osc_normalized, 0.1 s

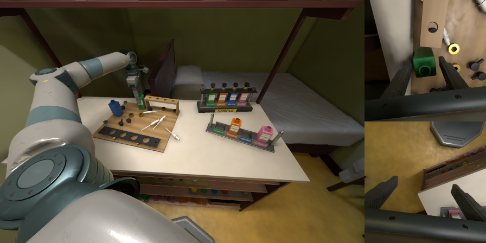R 438 -282 258, 0 0 -100, 0 100 0, 128. L 543 677 92, 0 0 -100, -82 -57 0, 64. Base. Head 34 44. Camera 122 47 554, 59 40 -70, 56 -83 0

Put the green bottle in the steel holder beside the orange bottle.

[0.000, 0.000, 0.000, 0.000, 0.000, 0.000, -1.00, 0.001, 0.001, -0.002, 0.000, 0.000, 0.000, 0.36, 0.000, 0.000, 0.000, 0.000, 0.000]
